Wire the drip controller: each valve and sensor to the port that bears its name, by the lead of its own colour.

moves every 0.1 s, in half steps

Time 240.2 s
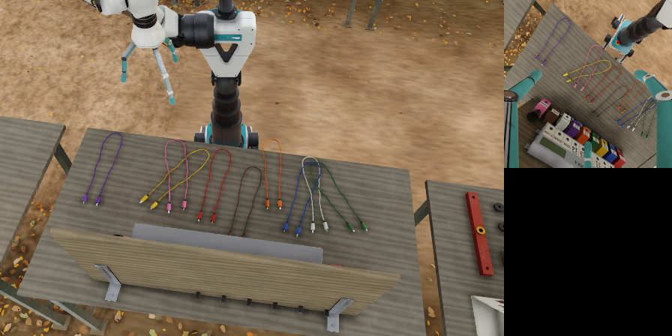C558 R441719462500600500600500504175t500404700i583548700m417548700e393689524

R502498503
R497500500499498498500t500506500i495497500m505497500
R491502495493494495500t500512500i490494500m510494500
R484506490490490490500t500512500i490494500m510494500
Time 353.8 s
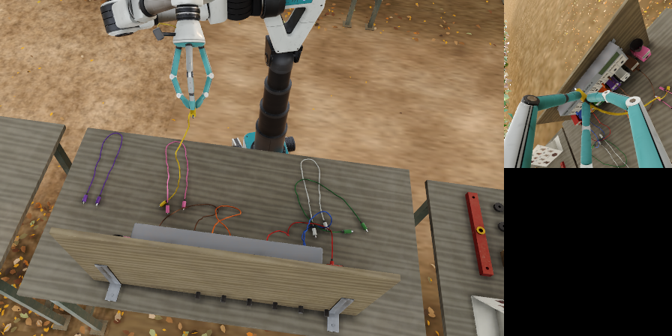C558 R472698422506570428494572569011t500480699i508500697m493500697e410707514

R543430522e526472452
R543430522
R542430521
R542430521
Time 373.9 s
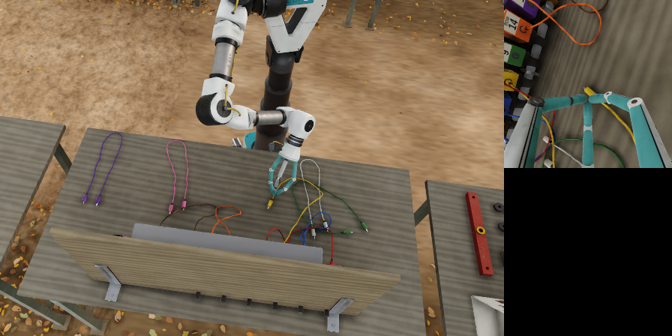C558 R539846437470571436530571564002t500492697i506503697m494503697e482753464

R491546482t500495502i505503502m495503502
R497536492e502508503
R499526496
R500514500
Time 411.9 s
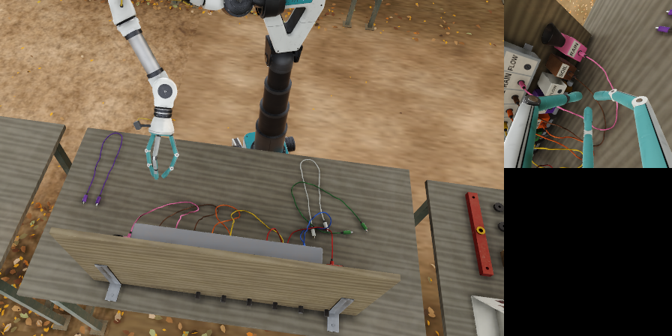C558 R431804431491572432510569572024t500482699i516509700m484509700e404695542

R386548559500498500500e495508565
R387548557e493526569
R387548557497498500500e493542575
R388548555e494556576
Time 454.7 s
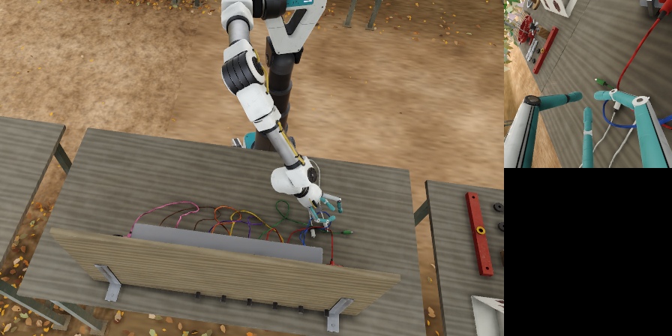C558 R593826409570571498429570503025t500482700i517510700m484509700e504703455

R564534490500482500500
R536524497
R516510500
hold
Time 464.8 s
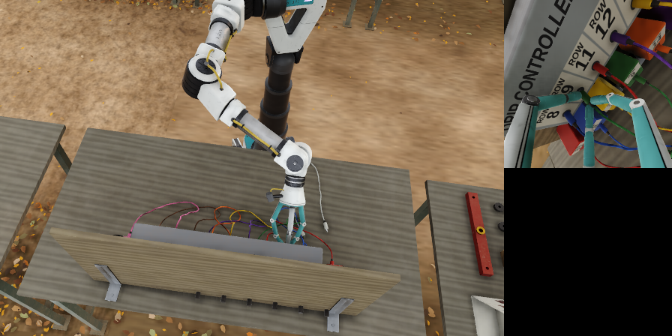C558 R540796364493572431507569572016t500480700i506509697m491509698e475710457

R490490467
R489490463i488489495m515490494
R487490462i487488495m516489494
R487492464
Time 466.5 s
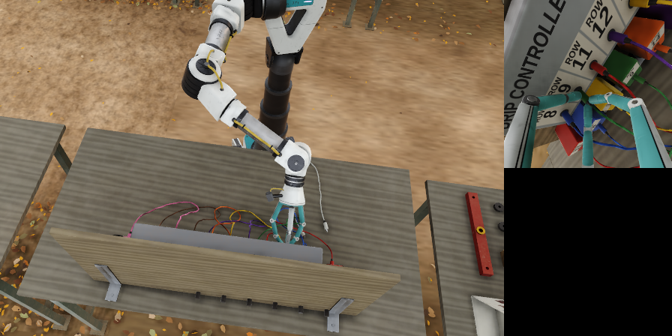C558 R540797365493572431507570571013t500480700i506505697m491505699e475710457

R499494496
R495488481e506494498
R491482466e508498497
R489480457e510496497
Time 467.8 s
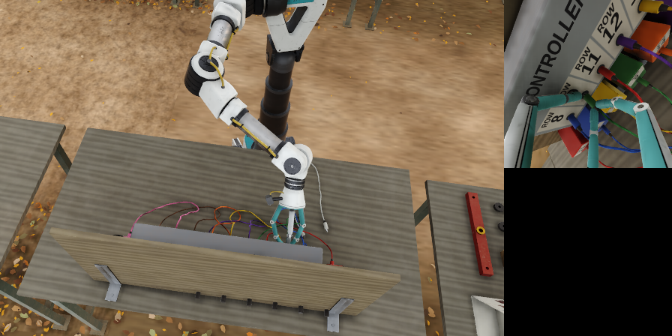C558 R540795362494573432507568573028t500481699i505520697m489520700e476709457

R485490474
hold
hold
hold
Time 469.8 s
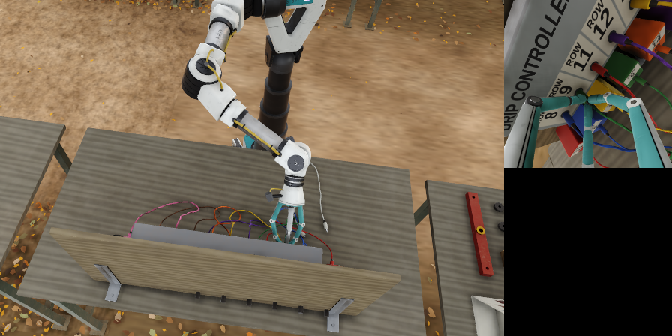C558 R540797364493571430507570571007t500488697i506503697m491505700e475710457

Ri510506503m494504500
Rt500493503i513508503m491505500
R505496509t500497501i514510503m490506500
R503490513t500499500i506503501m495502500
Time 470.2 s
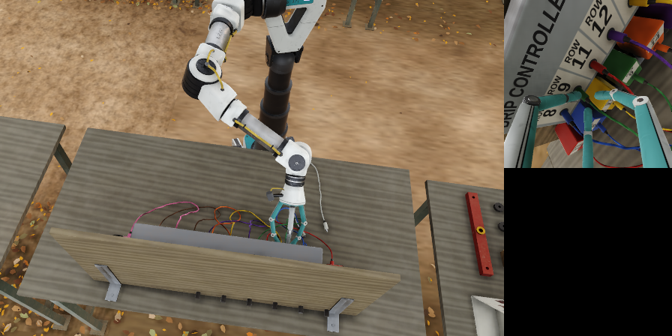C558 R541798365493572431507570571029t500480700i519511700m482510699e475710457

R503482526t500501499i499500500m500499500
R506472546i497498499m502499500
R511466568t500501500e482470506
R519466592503498500500e481468508
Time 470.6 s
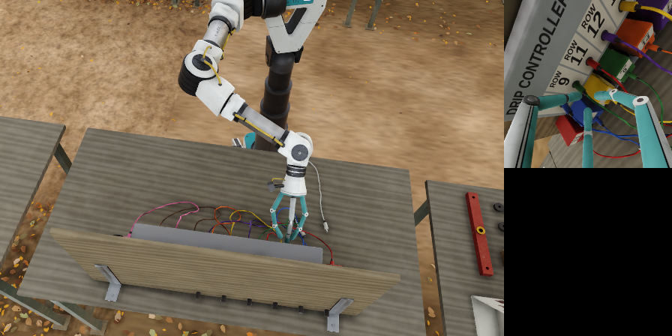C558 R542793373493572431507570571025t500481699i516510699m484509699e473707458

R524472611504496499500
R528484623507494499500
R532498628507492499500
R542518625508490501500e506502498
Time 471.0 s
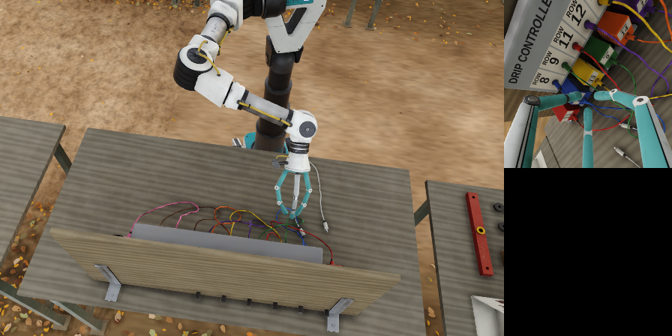C558 R547792393496574433505567574025t500481700i516510699m484509699e469703459

R552534617511488501500e522510493
R564548607511486501500e534518488
R571558597511486501500e547526486
R577566587511486501500
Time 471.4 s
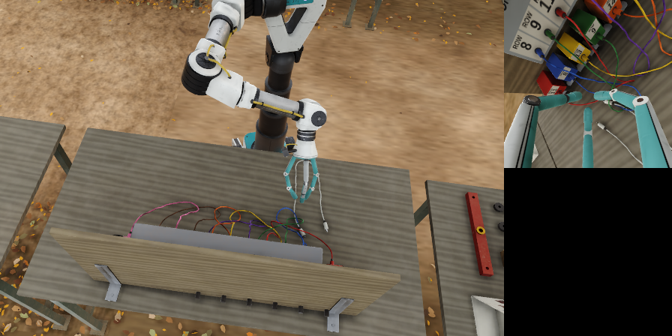C558 R558800411501578437498563578025t500481700i516510699m484509699e475705458

R580572579513486500500
R586574573513486500500
R586578567511486501500e574554490
R587582561510488500500e579554494
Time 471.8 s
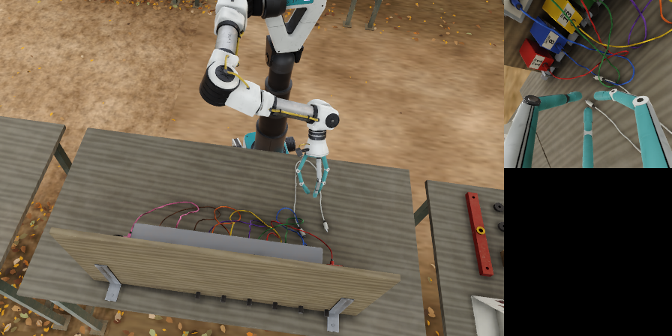C558 R572814423505582443492557582025t500481700i516510699m484509699e487713455

R585586555508488501500
R579590545507490499500
R570590534507490499500
R553584519
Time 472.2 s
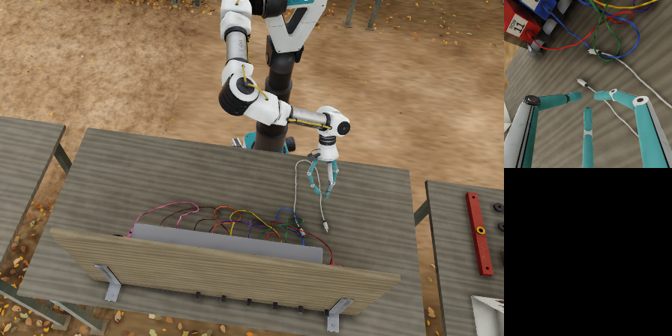C558 R585829430508585447487553584025t500481700i516510699m484509699e501724455

R537568504503496500500
R519544498
R509520498500498500500
hold
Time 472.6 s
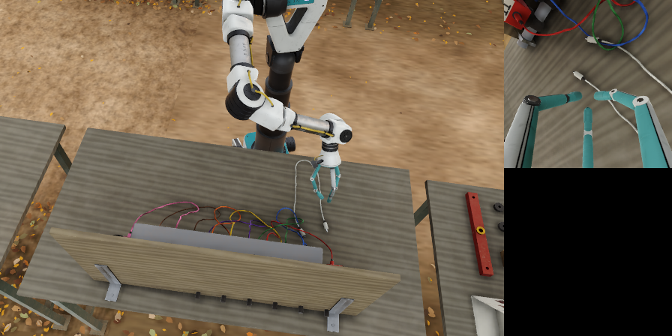C558 R589837430509585448486552584025t500481700i516510699m484509699e506730456

hold
hold
R501508482493500498500t500505500i496498500m504498500e503502500
R499520460485500497500
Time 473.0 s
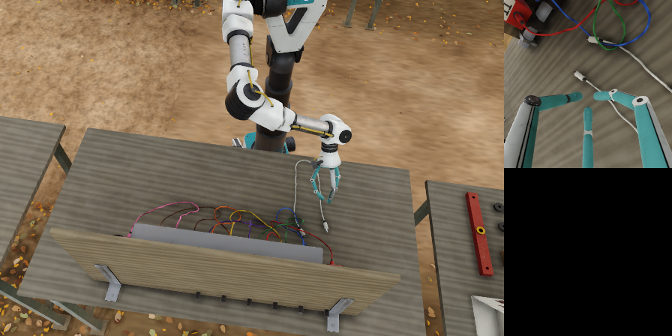C558 R589838428509584447486554583021t500484700i515509699m486509699e506731456

R498532443473502495500t500505500m504498500
R499540437468502495500t500504499i496497499m505497499
R500548442471502495500t500516494i482489492m519489492
R500554452476502496500t500502499i498499499m502499499
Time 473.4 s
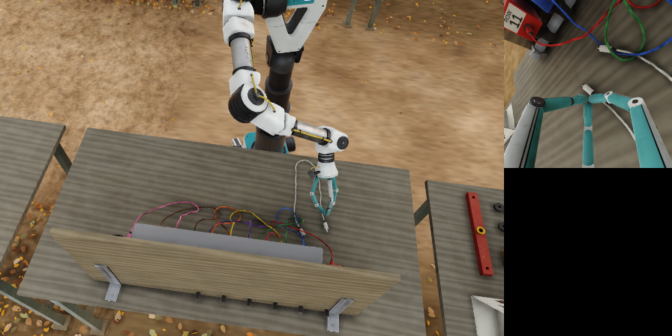C558 R588845417511574434488567573000t500494697i505503696m496503696e508736458

R502552468t500496501i503502502m496502502e520542515
R502548483492500499500e518534514
R503536490
R502528496t500499501
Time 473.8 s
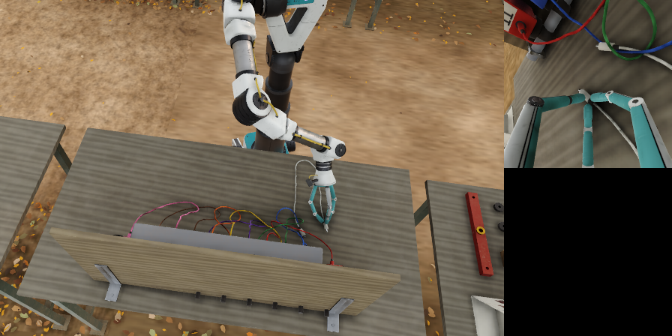C558 R588852413511571430489571570012t500488699i511506699m490506699e512742460

hold
R501506502
R501502502
hold
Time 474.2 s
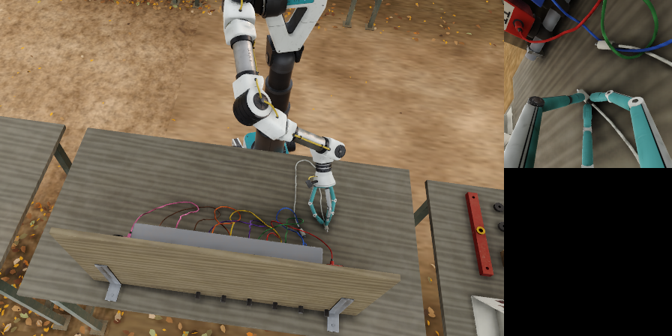C558 R588854413511570430489571570011t500487700i511505699m490505699e512744460

Ri501502501m499502501
Rm498503501
Rt500488500i478489490m521490490
Rt500486499i477489489
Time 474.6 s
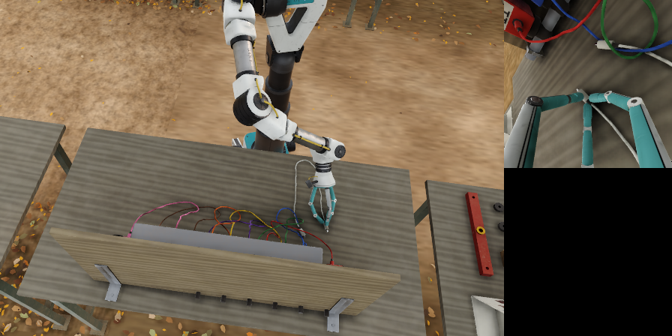C558 R588854413511571430489571570011t500481700i508501697m492502697e512744460

Rt500486499i480491490
Rt500499500i482498493m519498493
Rt500506501i482500494
hold
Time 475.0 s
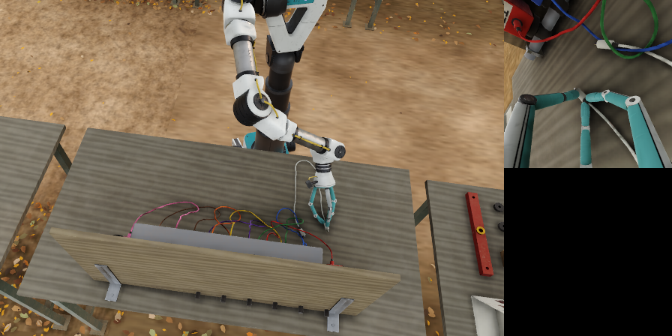C558 R588854413511571430489571570012t500477700i507499697m492499697e512744461

hold
hold
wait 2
R500476503
R500452503
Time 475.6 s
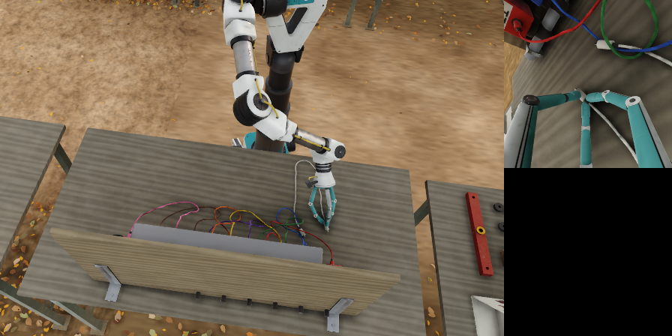C558 R588853413511571430489571570011t500479700i507499697m492500697e512744460

R500418503
R498396504500502500500e475434479
R497376505500504500500e474418477
R496366508500506500500e474414480
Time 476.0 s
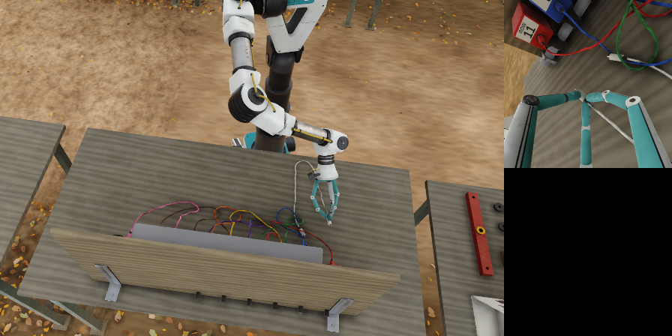C558 R588838413511571430490571570011t500479700i507499697m492500697e508734457

R493360511500506500500e472414484
R492360512500508500500e473416488
R491360515498508501500e475418491
R490360516498508501500e477416493
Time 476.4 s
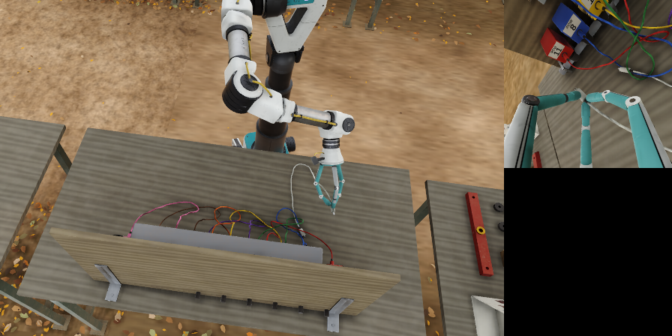C558 R586814414508571430493571570011t500479700i507499697m492500697e503719455

R488360517498508501500e476418499
R485360517500510500500e476420501
R486360518500510500500e478424505
R486360518501510502500e478424507
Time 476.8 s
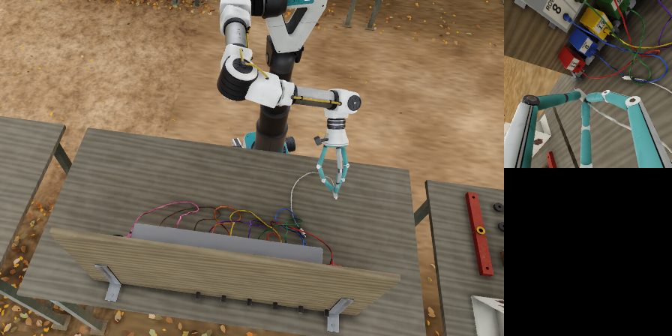C558 R583791417505570429496571570011t500479700i507499697m492500697e499705455

R485362520500510503500e480422511
R485362520498512501500e479426512
R483362521498510501500e480424516
R480362523500510500500
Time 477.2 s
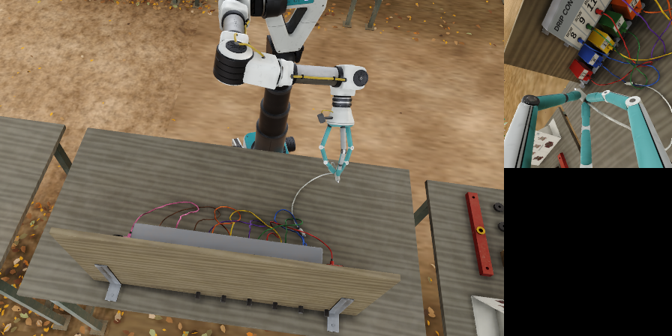C558 R580768420500570429500571570011t500479700i507499697m492500697e496692457

R477362523500510500500
R474362525500510500500
R473364527498510501500
R471366528498510501500
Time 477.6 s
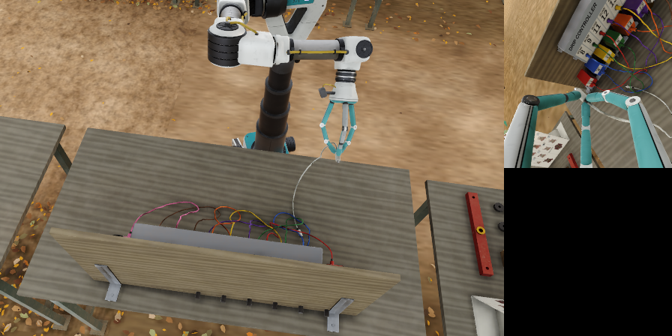C558 R576745423497570429504571570011t500479700i507499697m492500697e492680460

R470366529498508501500e472434530
R468366530500508500500e470428536
R465366533500508500500e467412549
R465368533e465412556
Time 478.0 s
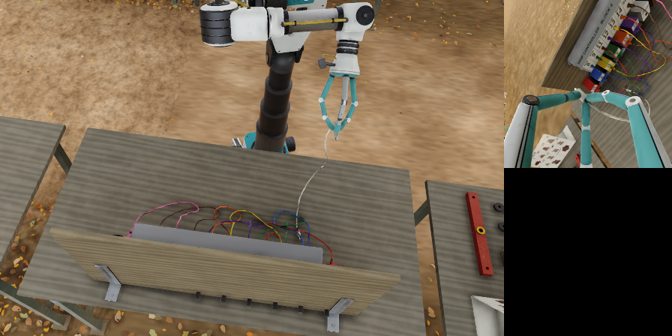C558 R570722428493570429507571570011t500479700i507499697m492500697e487668467

R466374532e463410563
R468384530e465426559
R470398524500502500500
R472410520e469454545
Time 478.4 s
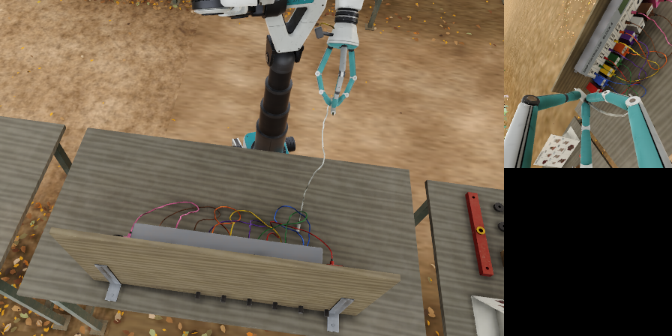C558 R564702433492570429508572569011t500479700i507499697m492500697e481654476

R476418514e472456548
R476422514e474460544
R477420516
R475422517
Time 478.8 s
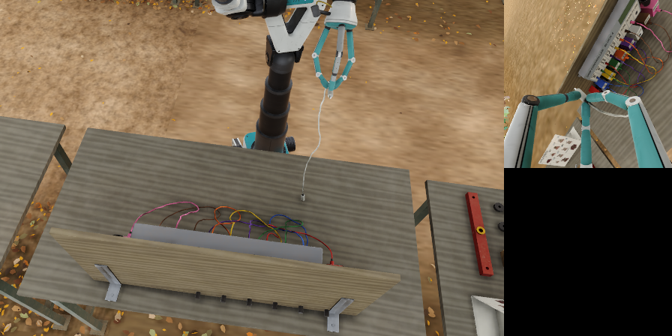C558 R559689435492570429509571569011t500479700i507499697m492500697e477647484

R476422514e477468541
R476422514e477466549
R477420516e479468545
R476420519498500501500
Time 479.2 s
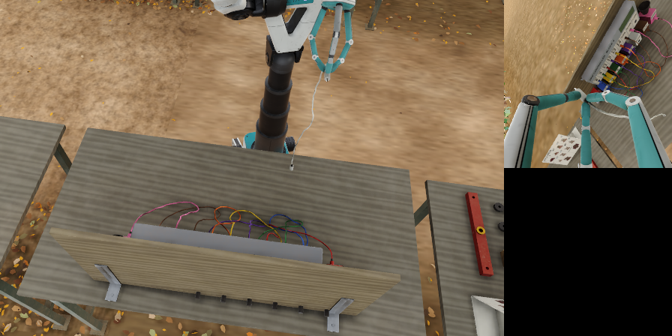C558 R554676437492570429509571570011t500479700i507499697m492500697e474642491

R477420516
R476422514
R477424516
R478430515
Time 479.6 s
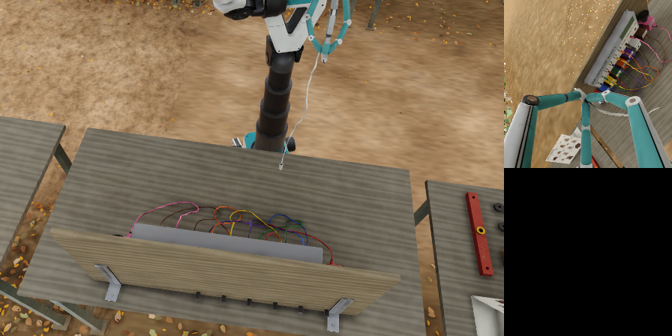C558 R550663439492570429508572569011t500479700i507499697m492500697e472639495

R486452511
R495474507
hold
hold
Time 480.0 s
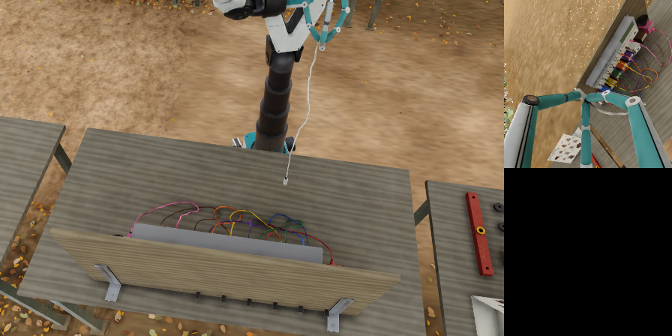C558 R548657440492570429508572569011t500479700i507499697m492500697e472637497

hold
hold
hold
hold
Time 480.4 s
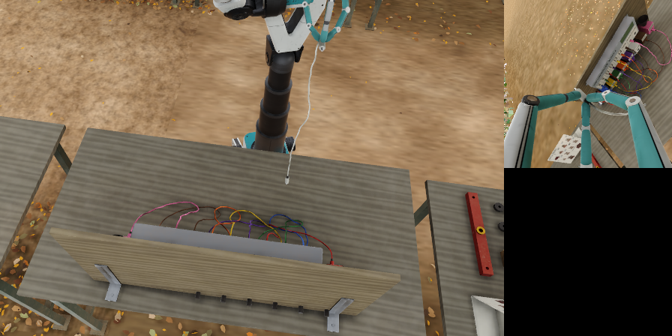C558 R548657440492570429508572569011t500479700i507499697m492500697e472637497

hold
hold
hold
hold
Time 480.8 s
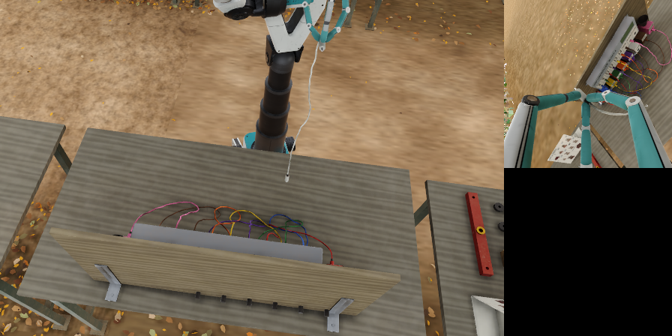C558 R548657440492570429508572569011t500479700i507499697m492500697e472637497

hold
hold
hold
hold
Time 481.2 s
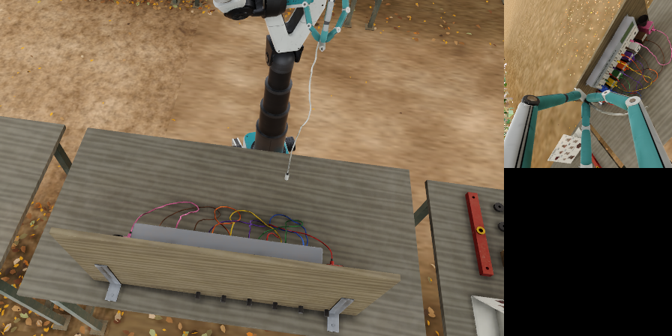C558 R548657440492570429508572569011t500479700i507499697m492500697e472637497

hold
hold
hold
hold
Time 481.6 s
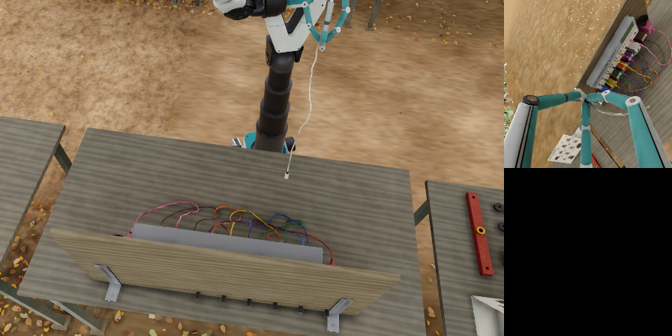C558 R548657440492570429508572569011t500479700i507499697m492500697e472637497

hold
hold
hold
hold
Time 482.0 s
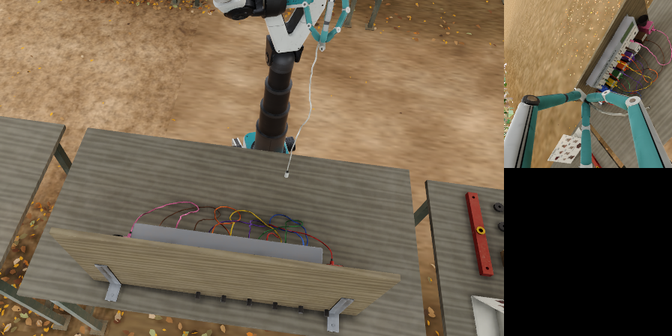C558 R548657440492570429508572569011t500479700i507499697m492500697e472637497

hold
hold
hold
hold
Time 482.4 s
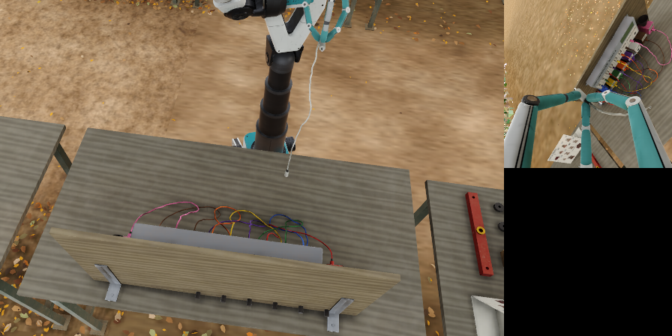C558 R548657440492570429508572569011t500479700i507499697m492500697e472637497

hold
hold
hold
hold
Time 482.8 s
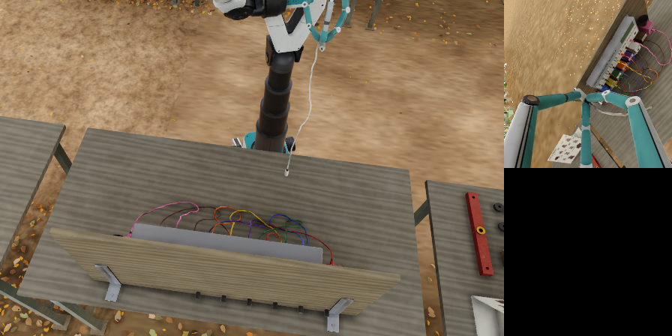C558 R548657440492570429508572569011t500479700i507499697m492500697e472637497

hold
hold
hold
hold
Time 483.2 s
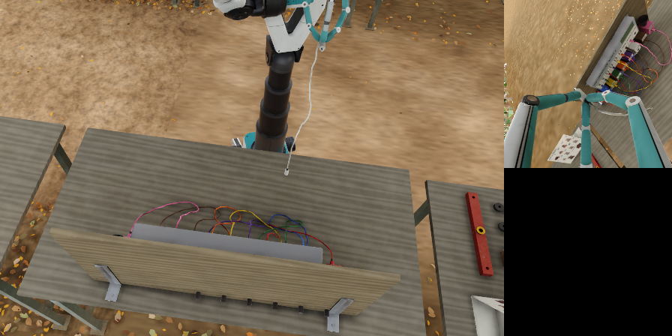C558 R548657440492570429508572569011t500479700i507499697m492500697e472637497

hold
hold
hold
hold
